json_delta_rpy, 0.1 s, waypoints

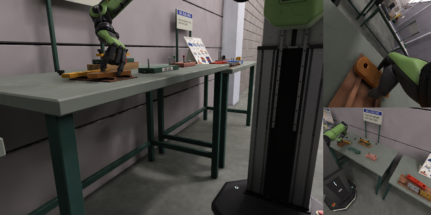R 455 -486 887, 35 -4 -94, 10 100 0, 45, tips 15 5 124, 15 87 126, 6 43 74, -10 40 66. Base. Camera 982 79 944, -80 -55 -24, -56 83 -2

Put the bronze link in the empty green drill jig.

{"arm": {"position": {"x": 0.0, "y": -0.1, "z": 0.4}, "grip": 0.42, "thumb": {"thumb_x": 0.0, "thumb_y": 6.0, "thumb_z": 1.0}, "index": {"index_x": 0.0, "index_y": -4.0, "index_z": 0.0}, "middle": {"middle_x": 0.0, "middle_y": 0.0, "middle_z": 0.1}, "ring": {"ring_x": 0.0, "ring_y": 0.0, "ring_z": 0.1}}}
